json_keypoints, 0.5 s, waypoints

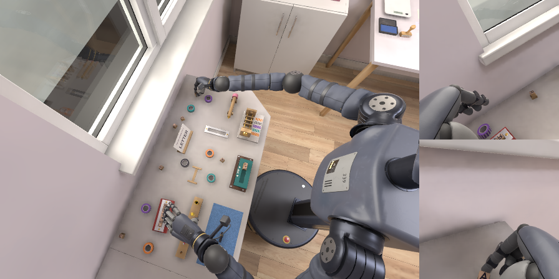R 779 -257 811, 33 27 -90, 77 -63 10, 4, tips 15 31 124, 16 56 125, 7 43 71, -10 40 63, -21 39 57. L 520 321 934, 36 -22 -91, -93 1 -37, 96, tips 15 12 123, 21 -106 124, 4 -106 125, -13 -107 122, -28 -104 102. Base. Camera 407 282 1720, 18 -32 -93, -90 -44 -2
{"right": {"points": [738.7, -289.8, 919.2, 769.4, -249.5, 809.8, 787.8, -264.3, 812.0], "thumb": [14.9, 31.1, 124.1], "index": [16.3, 56.3, 125.2], "middle": [6.7, 43.4, 71.0], "ring": [-9.6, 40.1, 62.9], "little": [-20.8, 39.1, 56.8]}, "left": {"points": [476.7, 348.3, 1042.5, 465.6, 321.7, 912.3, 573.5, 321.0, 955.0], "thumb": [15.0, 12.0, 123.1], "index": [21.1, -105.6, 124.2], "middle": [4.0, -106.2, 125.3], "ring": [-12.6, -106.9, 121.5], "little": [-28.1, -104.4, 102.2]}, "base": [0.0, 0.0, 0.000]}

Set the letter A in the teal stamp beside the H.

{"right": {"points": [682.8, -253.0, 963.1, 710.0, -209.4, 854.2, 727.0, -219.9, 856.0], "thumb": [15.9, 42.3, 121.2], "index": [18.0, 45.6, 122.2], "middle": [6.8, 43.5, 65.7], "ring": [-9.5, 40.6, 57.7], "little": [-20.6, 39.9, 52.8]}, "left": {"points": [476.3, 348.4, 1042.4, 465.3, 321.8, 912.2, 573.1, 321.2, 954.9]}}
